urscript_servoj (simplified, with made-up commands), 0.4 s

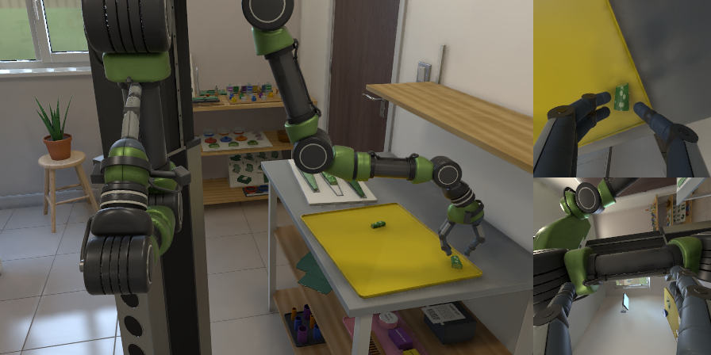R joints 54 -16 127 -2 111 1, 118 -263 1303, -57 81 14, -12 9 -99, 126, tips 0 -75 146, 12 74 147, -12 74 147. L joints 26 12 76 9 -49 166, 561 436 852, 0 0 -100, 96 26 0, 31, tips 0 25 146, 12 -24 147, -12 -24 147. Torso joints 742. Base. Camera 638 -775 1530, -45 80 -39, 87 49 0
right: servoj([0.9491, -0.2783, 2.2178, -0.0310, 1.9311, 0.0164])
right: rq_move(0)
right: set_thumb([0.000, -0.075, 0.146])
right: set_index([0.012, 0.074, 0.147])
right: set_middle([-0.012, 0.074, 0.147])
left: servoj([0.4451, 0.2116, 1.3245, 0.1532, -0.8525, 2.9034])
left: rq_move(192)
left: set_thumb([0.000, 0.025, 0.146])
left: set_index([0.012, -0.024, 0.147])
left: set_middle([-0.012, -0.024, 0.147])
set_torso([0.742])
set_base([0.000, 0.000, 0.0000])

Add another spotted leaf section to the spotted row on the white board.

left: servoj([0.4433, 0.2152, 1.3165, 0.1537, -0.8491, 2.8978])
left: rq_move(193)
left: set_thumb([0.000, 0.024, 0.145])
left: set_middle([-0.012, -0.023, 0.147])
set_base([0.000, 0.000, -0.0001])
